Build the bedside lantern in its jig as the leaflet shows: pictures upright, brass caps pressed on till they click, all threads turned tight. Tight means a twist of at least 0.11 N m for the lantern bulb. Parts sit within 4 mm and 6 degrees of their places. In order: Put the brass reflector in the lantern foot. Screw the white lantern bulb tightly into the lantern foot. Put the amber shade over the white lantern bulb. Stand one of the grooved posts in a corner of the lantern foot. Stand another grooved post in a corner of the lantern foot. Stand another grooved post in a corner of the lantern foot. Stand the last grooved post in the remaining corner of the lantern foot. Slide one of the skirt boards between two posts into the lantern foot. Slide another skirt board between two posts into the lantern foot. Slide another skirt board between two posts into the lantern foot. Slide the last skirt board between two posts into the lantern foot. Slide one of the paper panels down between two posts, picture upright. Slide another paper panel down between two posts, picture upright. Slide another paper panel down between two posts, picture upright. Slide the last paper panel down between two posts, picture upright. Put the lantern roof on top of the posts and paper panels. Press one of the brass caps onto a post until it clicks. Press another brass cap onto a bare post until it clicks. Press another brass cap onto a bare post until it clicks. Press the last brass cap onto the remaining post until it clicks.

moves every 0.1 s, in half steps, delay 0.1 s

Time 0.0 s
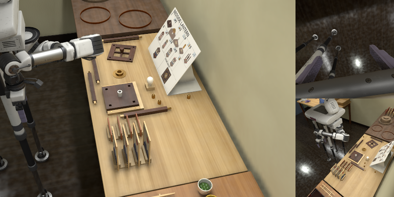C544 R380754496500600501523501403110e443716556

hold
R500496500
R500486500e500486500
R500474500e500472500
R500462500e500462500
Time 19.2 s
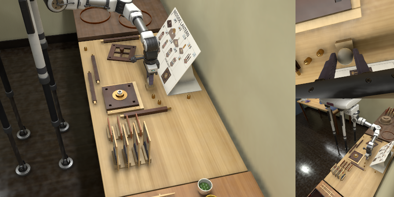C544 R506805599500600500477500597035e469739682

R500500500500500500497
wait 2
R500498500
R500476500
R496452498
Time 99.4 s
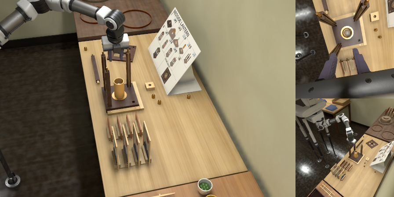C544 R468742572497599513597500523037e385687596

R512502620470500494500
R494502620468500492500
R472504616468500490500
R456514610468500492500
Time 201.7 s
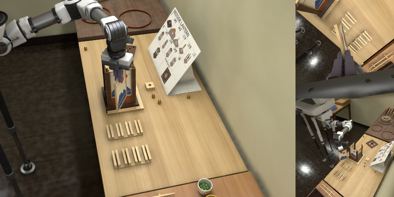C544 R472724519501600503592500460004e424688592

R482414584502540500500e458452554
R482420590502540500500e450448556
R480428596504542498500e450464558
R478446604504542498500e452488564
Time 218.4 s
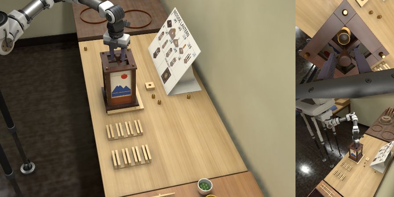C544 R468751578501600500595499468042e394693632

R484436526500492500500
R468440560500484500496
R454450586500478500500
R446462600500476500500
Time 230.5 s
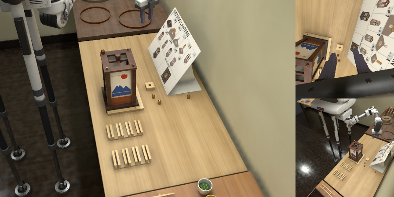C544 R502733632500600500577500564038e433684690

hold
hold
hold
hold
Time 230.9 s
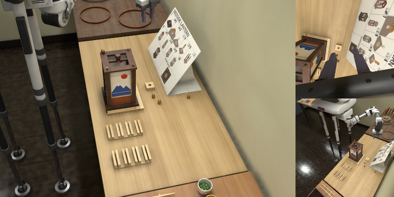C544 R502733632500600500577500564038e433684690

hold
hold
R506524478500504500500
R512550452500510500500
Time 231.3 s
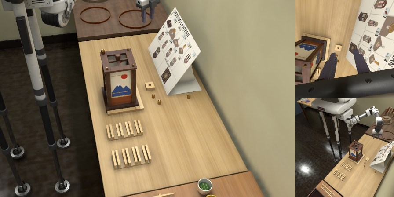C544 R502733632500600500577500564038e434685689

R518572430500516500500
R520584418500518500500
R522590412500518500500
R522592410500518500500
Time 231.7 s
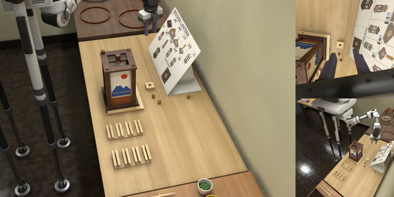C544 R506749616500600500584500554038e448691683

R522592412500518500500
R522592412498518498500
R522592410498518498500
R524590410498518500500
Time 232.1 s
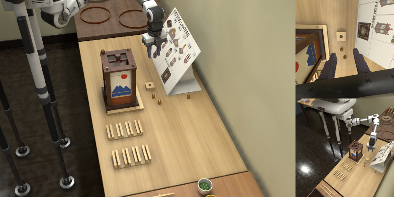C544 R511770597500600500591500542038e464701670

R524590410500518500500
R522592414500518498500
R520588420498518498500
R518582432498514498500
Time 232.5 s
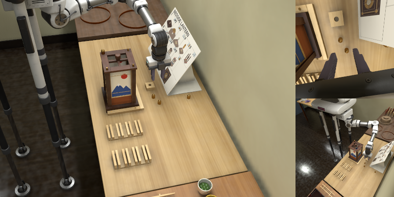C544 R516790578500600501596500529038e475713654

R512570456500508498500
R506556480500504500500
R504530496
hold
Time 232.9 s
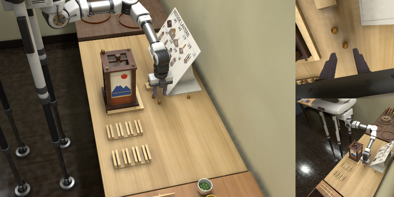C544 R518804570499600501597501524038e478720647

hold
hold
R500500500
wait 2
R498500498
hold
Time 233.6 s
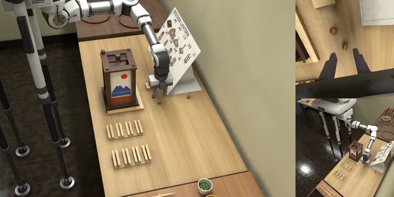C544 R518804570500600500597500524038e478720648

hold
hold
R500524504
R502550508500502498500e496534502
R502558506
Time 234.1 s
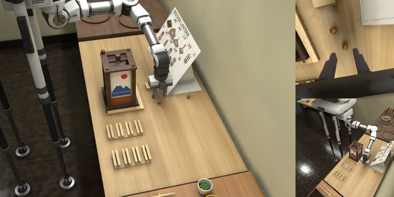C544 R518807571500600500597500524038e478723648

R502550502500500500472
R500530500
hold
hold
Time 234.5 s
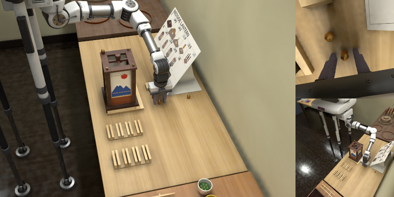C544 R518816571500600500597500523038e478727647

hold
hold
hold
hold
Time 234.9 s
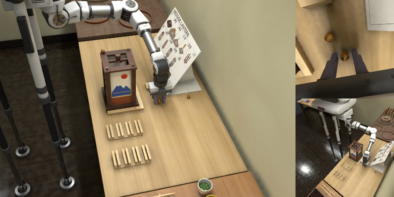C544 R518816571500600500597500523018e478727647

hold
hold
R500494500
R500472500500500500504
R496444502500504500500
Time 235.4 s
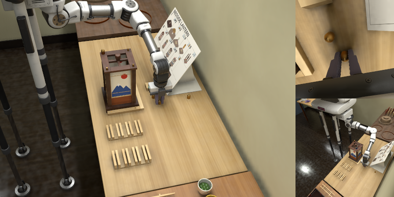C544 R518815571500600500597500523017e478726647

R486418508500514500500
R476402516500526500500
R468392522500534500500
R462388524500538500500
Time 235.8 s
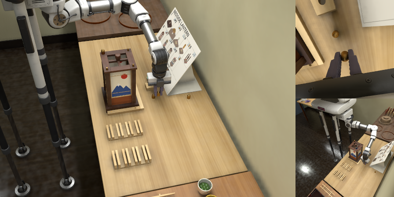C544 R514797573501600500600499510017e476714654

R460388524500540500500
R460388524502542502500
R462388524502542502500
R460388524502540500500
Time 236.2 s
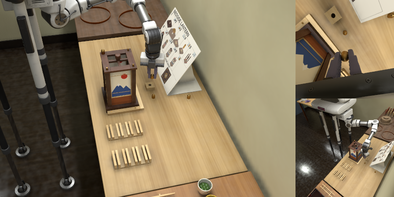C544 R506772578501600500598499480017e470700662

R460388524502540500500
R458390526500542502500
R442412536500544502500
R424438548502544502500
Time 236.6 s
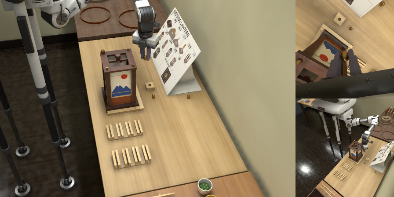C544 R497748584501600499587499451017e461690670

R414468554502540500500
R418494552500534500500
R444518536500522502500
R476532516500510502500
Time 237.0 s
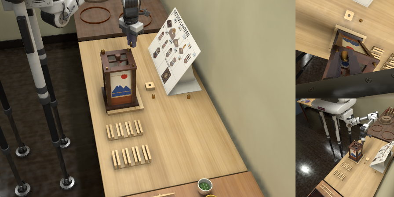C544 R480743595501600499571499429017e450691681

R494526504500504502500
R498510500
hold
hold
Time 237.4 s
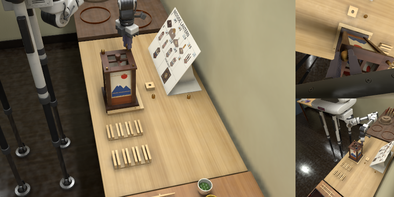C544 R478747596500600499569499427017e450693682

R502500500
R506502500502500500500
R508504498502498500500
R506508498
R502510500e504514500
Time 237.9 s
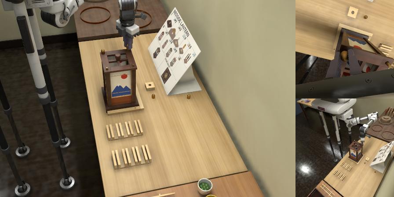C544 R480748595500600500569500428017e451693681

R500512500e504514500
R498516500
R500500500
R500496500
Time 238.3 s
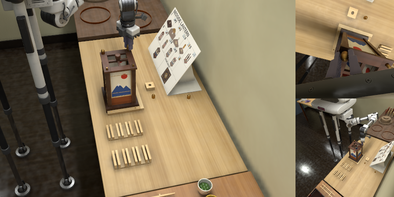C544 R479749595500600500569500428017e451695681

hold
hold
hold
hold
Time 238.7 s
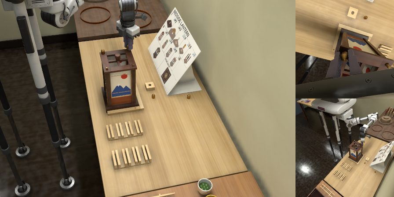C544 R480748595500600500569500428017e451694681

R498494500
R498488500
R500490500
hold
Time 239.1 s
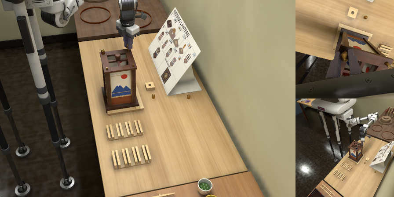C544 R479747595500600500569500428017e451694681

hold
hold
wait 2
R500504500
R498508500500502500500
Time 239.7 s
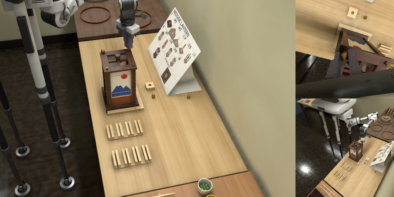C544 R479747595500600500569500428017e451694681

R498512500
R500512500
R500512500
R500510500
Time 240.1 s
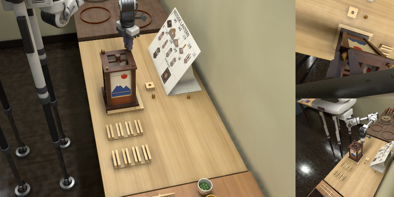C544 R479749595500600500569500427017e451695681

R500510500
R500510500
R500510500
R500500500
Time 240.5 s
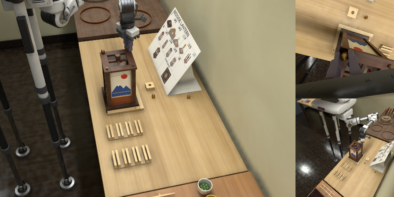C544 R479750595501600500569500427017e452695681

hold
hold
hold
hold
hold
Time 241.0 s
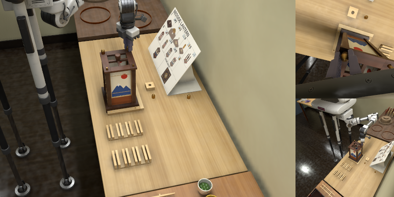C544 R479750595500600500569500427017e452695681

hold
R500502500
R500504500
R500508500
R500510500500500502500
R500514500
R500516500
R500518500
R500516500
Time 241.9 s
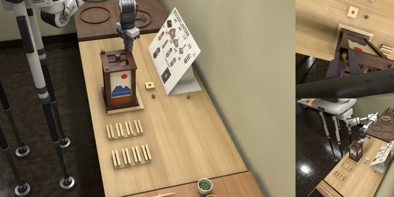C544 R479751595500600500569500427017e452696681

R500516500
R500518500
R502502500
hold
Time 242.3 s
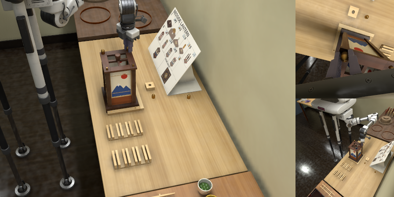C544 R479752595499600501569501427017e452696681

hold
hold
hold
hold
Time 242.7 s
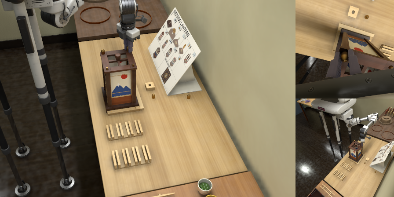C544 R479752595499600500569501427017e452696681

R500500500
hold
hold
hold
R500500500500500500517
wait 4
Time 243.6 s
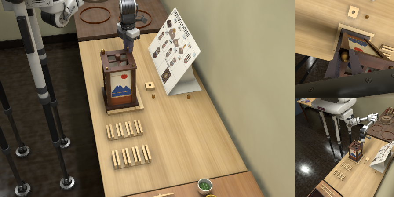C544 R479752595499600501569501427034e452696681

hold
hold
R502478498
R508452496
R542452488
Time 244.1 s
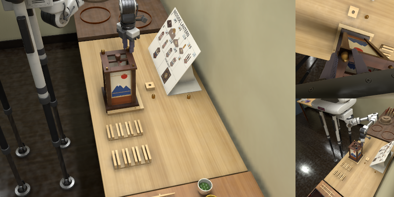C544 R480748595499600500569501427034e452694681

R584468474500500500494
R610484467
R618494463
R610508461498500498500
